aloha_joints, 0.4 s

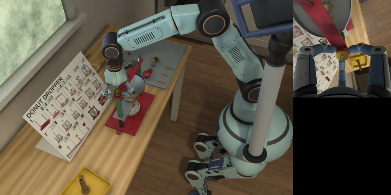R joints -23 22 84 -4 65 -97, 480 206 244, 0 1 -100, -52 86 1, 36, tips 0 -26 133, 23 13 132, -23 13 132. Torso joints 229. Base. Camera 86 862 1120, 24 -60 -77, -93 -37 0
[-0.404, 0.380, 1.462, -0.061, 1.140, -1.690, 0.25, 0.000, -0.026, 0.133, 0.023, 0.013, 0.132, -0.023, 0.013, 0.132, 0.229, 0.000, 0.000, 0.000]

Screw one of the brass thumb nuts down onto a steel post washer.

[-0.404, 0.381, 1.462, -0.060, 1.140, -2.594, 0.20, 0.000, -0.021, 0.133, 0.019, 0.011, 0.132, -0.019, 0.011, 0.132, 0.229, 0.000, 0.000, 0.000]
